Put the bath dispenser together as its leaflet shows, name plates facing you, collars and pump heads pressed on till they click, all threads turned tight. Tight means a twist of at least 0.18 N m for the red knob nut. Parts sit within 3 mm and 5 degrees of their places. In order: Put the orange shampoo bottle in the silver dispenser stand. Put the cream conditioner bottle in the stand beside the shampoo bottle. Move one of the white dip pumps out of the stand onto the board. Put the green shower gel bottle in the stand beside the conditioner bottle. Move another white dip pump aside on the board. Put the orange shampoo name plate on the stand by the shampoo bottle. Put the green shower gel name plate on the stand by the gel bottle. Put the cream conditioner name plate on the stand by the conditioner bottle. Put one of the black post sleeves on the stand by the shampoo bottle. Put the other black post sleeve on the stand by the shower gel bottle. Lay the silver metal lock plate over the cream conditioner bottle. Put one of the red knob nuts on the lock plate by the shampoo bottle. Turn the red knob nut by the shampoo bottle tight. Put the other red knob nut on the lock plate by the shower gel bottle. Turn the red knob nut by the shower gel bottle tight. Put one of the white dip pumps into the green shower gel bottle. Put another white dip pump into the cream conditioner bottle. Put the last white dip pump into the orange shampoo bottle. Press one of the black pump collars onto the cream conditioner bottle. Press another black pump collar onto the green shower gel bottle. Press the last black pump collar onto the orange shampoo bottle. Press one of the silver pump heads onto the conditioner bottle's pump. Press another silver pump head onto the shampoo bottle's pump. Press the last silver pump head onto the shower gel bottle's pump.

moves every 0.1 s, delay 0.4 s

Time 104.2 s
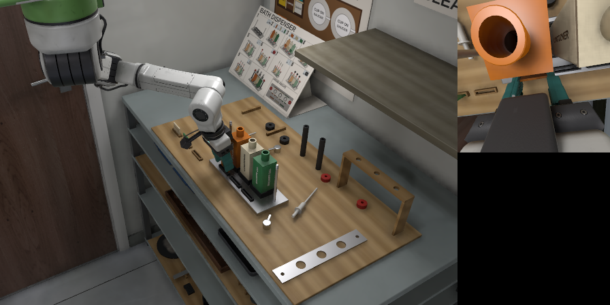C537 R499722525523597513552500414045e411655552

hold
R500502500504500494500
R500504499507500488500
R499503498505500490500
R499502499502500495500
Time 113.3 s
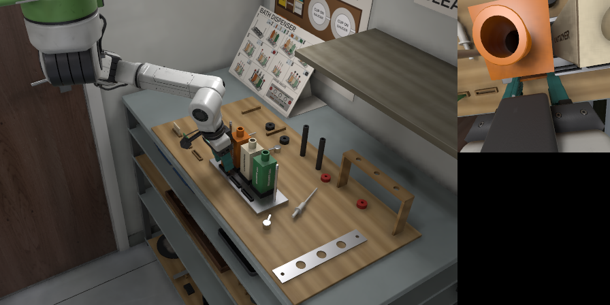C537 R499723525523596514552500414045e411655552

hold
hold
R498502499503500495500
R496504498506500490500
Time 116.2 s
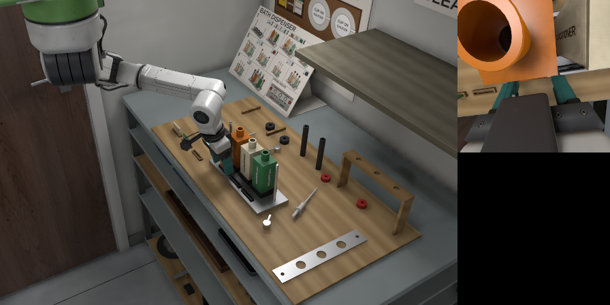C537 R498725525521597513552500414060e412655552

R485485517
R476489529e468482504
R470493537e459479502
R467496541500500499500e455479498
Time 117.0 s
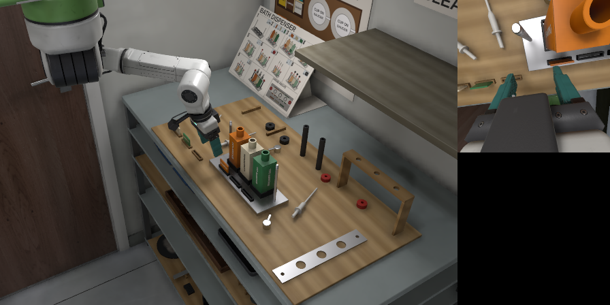C537 R488715538521597513552500414068e399646555

R474502531
R482506522501500499500
R489510513e492499496
R496508505e499500499
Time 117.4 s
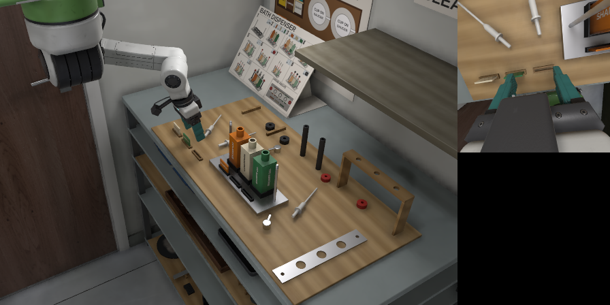C537 R474714556522597513551500414068e382639552

hold
R500500500
hold
hold
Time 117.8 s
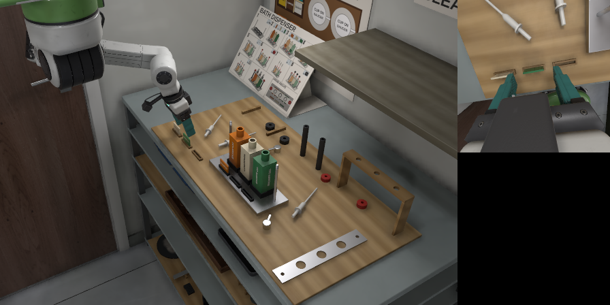C537 R467717564523596513551500414068e375637549

R500507500
R500514500
R500520500
R500521500500499500500
R500518500
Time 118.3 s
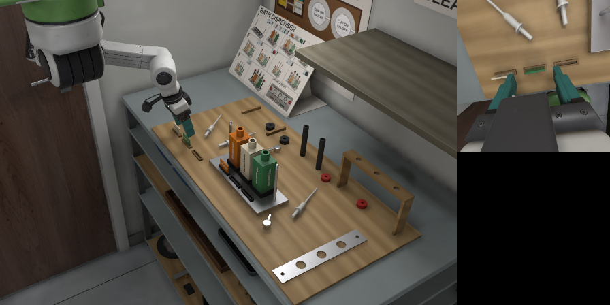C537 R467717564523596513551500414068e375637549

R500513500
R499507500
hold
hold
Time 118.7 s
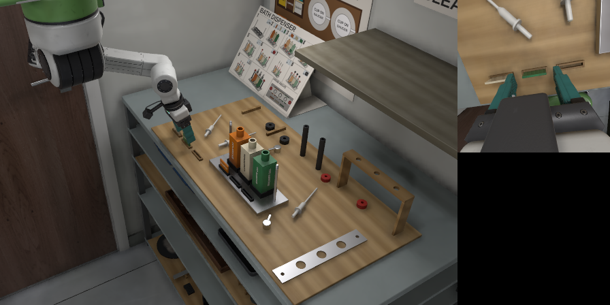C537 R467725564523596513551500414068e376641547

R500499500500500500467
hold
hold
hold
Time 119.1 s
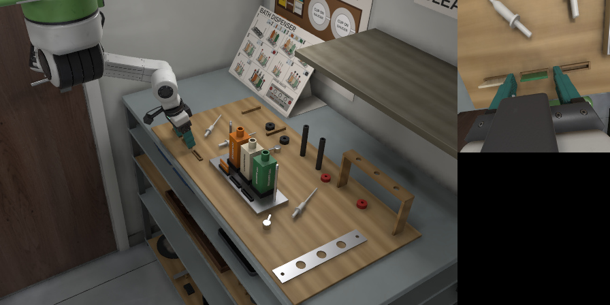C537 R467728564522596513552500414068e376644547

hold
hold
hold
hold
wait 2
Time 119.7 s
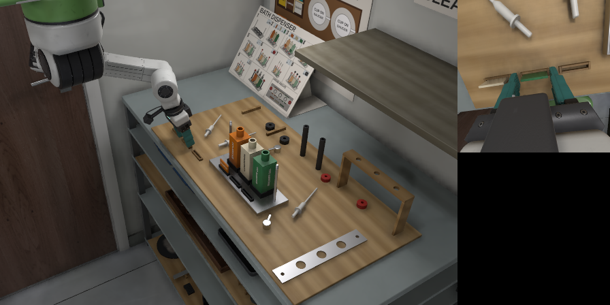C537 R467728564522597513552500414051e377643547

R500493500
R501487498
R503483488
R506484476
R509488462e504501502
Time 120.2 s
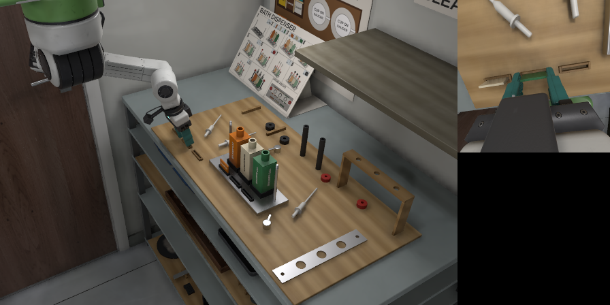C537 R467728564522597513552500414045e376643547

R511493451e509507502
R513495446
R514495446
R517496447
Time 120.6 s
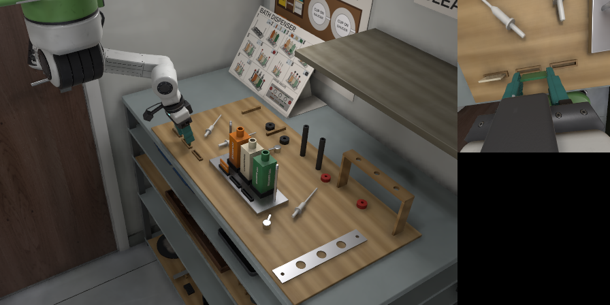C537 R468722559523596514552500414045e376642547

R521496448
R528495452
R534495456
R540495461
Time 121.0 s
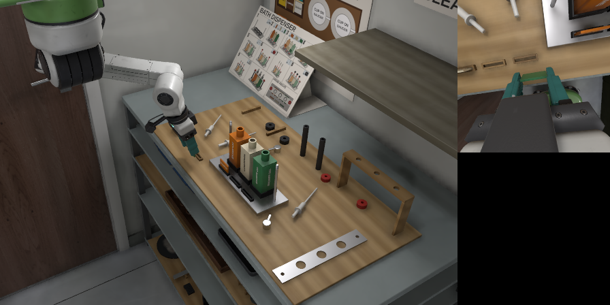C537 R473720538523596514552500414045e381647547

R544495466
R546496469e561518493
R547497471e560514490
R543499474e553512488
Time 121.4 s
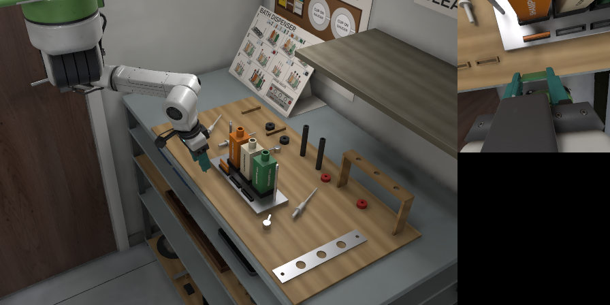C537 R484718518522597513552500414045e397658548

R537501477e543510487
R526506484
R516509490
R507507496
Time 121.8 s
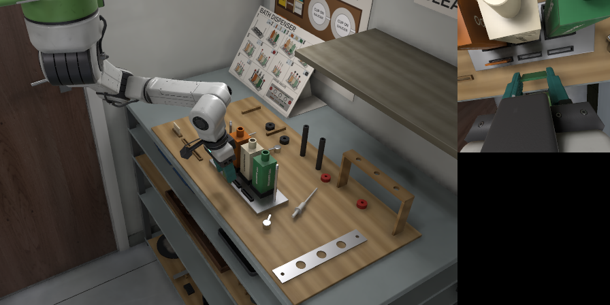C537 R503716504522597513552500414045e423666545

hold
R500500500
hold
hold
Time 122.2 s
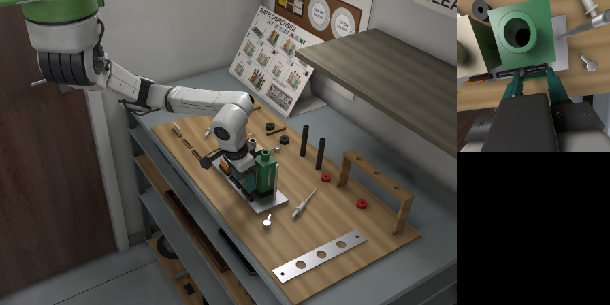C537 R515719497522597514552500414045e437670540

R499505500504500494500
R498510500507500488500
R498508499506500490500
R499504499
hold
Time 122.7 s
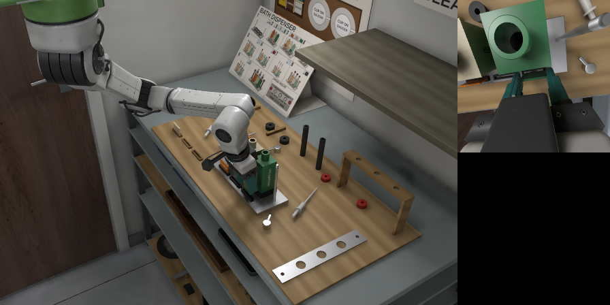C537 R516719497522597513552500414045e437670539

R499501500499500501500
R500501500496500507500
R502502501493500511500
R502505501494500509500
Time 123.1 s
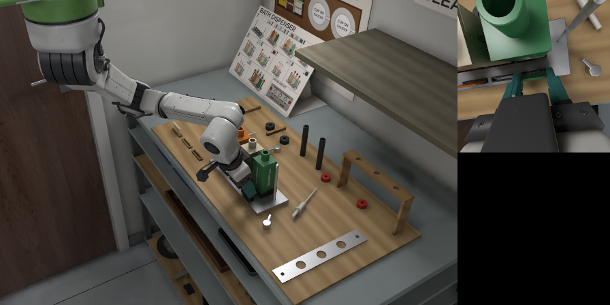C537 R515722497533592520552500414045e432672539

R500506500
hold
R500501500
hold
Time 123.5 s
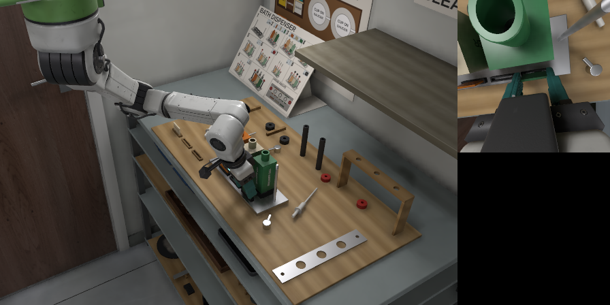C537 R515723497525596515552500414045e435672538

hold
R500499500500500500515
hold
hold
R500500500
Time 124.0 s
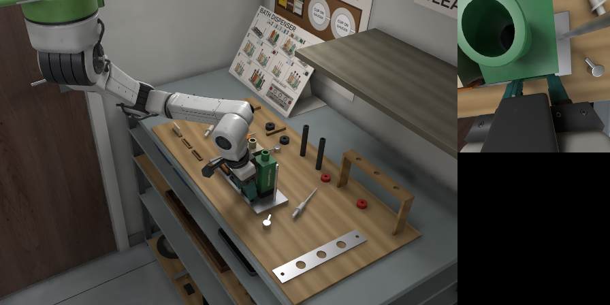C537 R516725497522597513552500414045e435672538

hold
hold
hold
hold
R500496500
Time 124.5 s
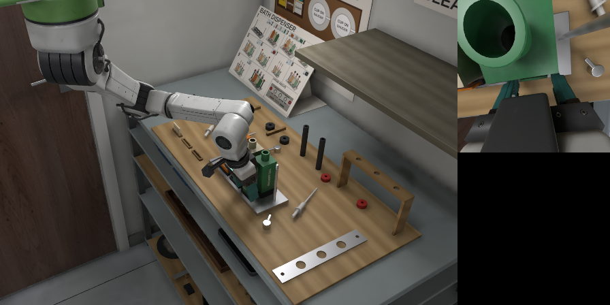C537 R516725497522597513552500414060e435672538

R500491500
R500487500
R499485502500500500508e503493506
R493484510
R485486520
R476490533
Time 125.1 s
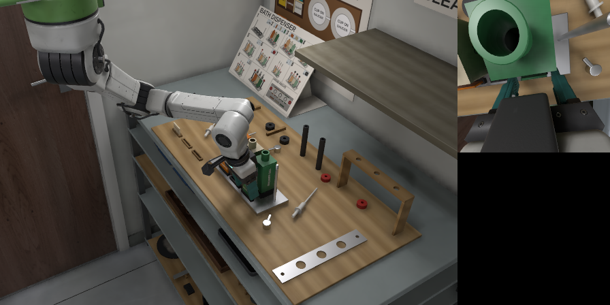C537 R516722497522597513552500414060e436672538

R470495542
R468497546e449482516
R467498546e450479513
R467498546
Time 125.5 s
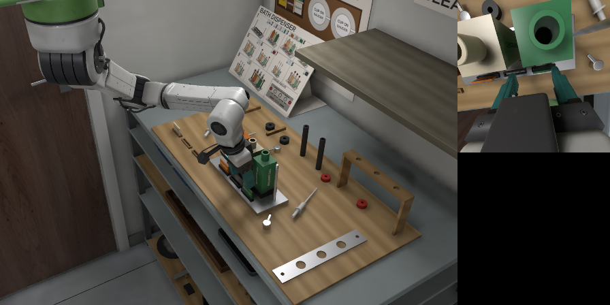C537 R511716503522597513552500414067e432668542

R467498546
R468498546
R468498547
R467498547
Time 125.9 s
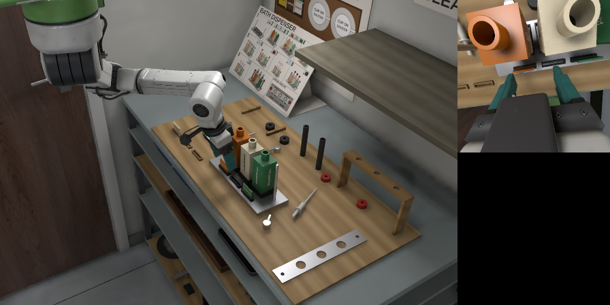C537 R498715522523597513552500414068e412661548

R467498547e463478497
R467498546
R467498546
R467498546500501500500
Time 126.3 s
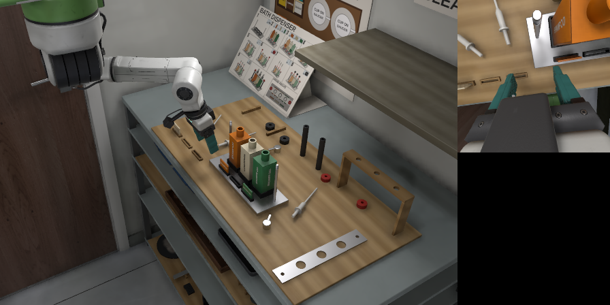C537 R484715542523597513552500414068e392653549

R468498546
R471500542
R475503536
R482508524e494497497
